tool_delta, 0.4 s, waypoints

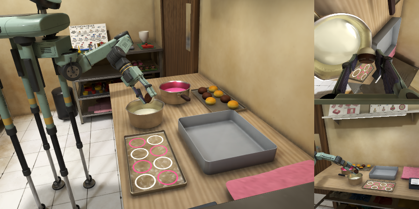R -64 422 967, 57 69 -44, 71 -69 -17, 47. Base. Camera 556, -2 43 90, 100 5 0

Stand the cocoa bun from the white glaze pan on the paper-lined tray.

R497501501490502580499
